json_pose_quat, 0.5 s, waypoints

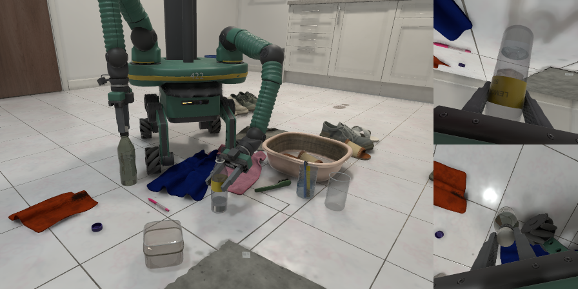R 300 -310 240, 0 0 -100, -92 40 0, 31. L 590 -21 110, 51 -75 -42, 83 56 0, 56. Base. Camera 1434 -281 600, -89 27 -36, 28 96 2
{"right": {"position": [0.300, -0.310, 0.240], "rotation": [0.000, 0.547, -0.837, 0.001], "gripper": 0.031}, "left": {"position": [0.590, -0.021, 0.110], "rotation": [0.476, 0.396, 0.745, -0.250], "gripper": 0.056}, "base": [0.000, 0.000, 0.000]}

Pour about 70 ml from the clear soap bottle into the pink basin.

{"right": {"position": [0.310, -0.301, 0.293], "rotation": [-0.004, 0.537, -0.843, -0.001], "gripper": 0.060}, "left": {"position": [0.586, -0.011, 0.159], "gripper": 0.052}}
